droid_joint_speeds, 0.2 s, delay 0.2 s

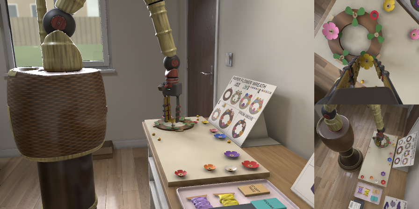R joints 5 30 44 89 0 16 -33, 528 -46 84, 0 0 -100, 46 -89 0, 47. Torso joints 406. Base. Camera -34 -1180 445, 38 90 -22, 92 -39 -2

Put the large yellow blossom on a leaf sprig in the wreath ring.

[0.00, 0.08, 0.02, -0.05, 0.00, -0.04, 0.00, 0.65, 0.000, 0.000, 0.000, 0.00]
